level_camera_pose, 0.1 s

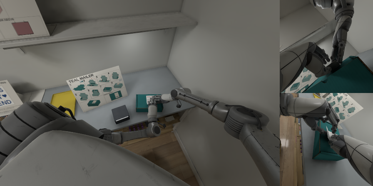R 200 755 458, 3 100 0, -91 3 42, 39, tips 30 105 101, 28 153 107, 5 167 108, -19 156 106. L 99 712 455, -6 50 87, -1 87 -50, 18, tips 16 -32 134, 25 -66 135, 7 -66 135, -11 -44 70. Base. Head 28 52. Camera 818, 0 79 62, 100 0 0
R550689364503600500409503542039t500500500i500500500m500500500r500500500 L525678364494550587499587450018t500500500i500500500m500500500r500500500 B500500500 E500500

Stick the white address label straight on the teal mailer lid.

R551691364508600497410509542024i500494506m497485515r500501499 L525678364494550587499587450015t500497500m500499500
